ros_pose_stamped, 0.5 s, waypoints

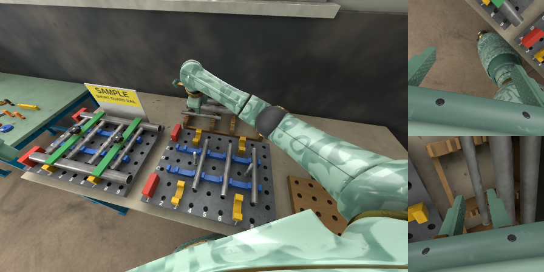R 637 -128 113, 31 -16 -94, 83 -44 35, 32. L 348 332 327, 0 -1 -100, 0 -100 1, 110. Base. Head -15 51. Camera 141 -20 524, 61 -16 -77, -26 -97 0
right_pose: {position: {x: 0.6365, y: -0.1283, z: 0.1131}, orientation: {x: 0.843, y: 0.508, z: 0.095, w: 0.152}}
right_gripper: {position: 0.0324}
left_pose: {position: {x: 0.3476, y: 0.3321, z: 0.3266}, orientation: {x: 1.000, y: 0.001, z: -0.001, w: 0.004}}
left_gripper: {position: 0.1100}
base: {forward: 0.0000, left: 0.0000, turn_left: 0.000}
head: {pan: -0.261, tilt: 0.883}

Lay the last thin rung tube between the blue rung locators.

right_pose: {position: {x: 0.6606, y: -0.1415, z: 0.0432}, orientation: {x: 0.843, y: 0.507, z: 0.096, w: 0.152}}
left_pose: {position: {x: 0.3477, y: 0.3320, z: 0.3265}, orientation: {x: 1.000, y: 0.001, z: -0.002, w: 0.004}}
base: {forward: 0.0000, left: -0.0001, turn_left: 0.000}
